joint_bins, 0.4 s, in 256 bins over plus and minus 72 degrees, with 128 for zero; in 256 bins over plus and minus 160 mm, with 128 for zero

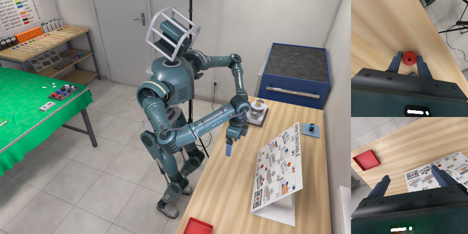R joints 88 44 -63 91 89 -115 46, 487 -252 312, 0 0 -100, 0 100 0, 110. L joints 73 59 -103 116 68 -69 104, 363 250 13, 0 0 -100, -67 74 0, 40. Torso joints 417. Base. Camera 669 -993 1037, -42 67 -61, 86 51 -3

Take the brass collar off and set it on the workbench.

128 128 128 128 128 128 128 255 129 129 129 129 129 127 128 113 128 128 128 128
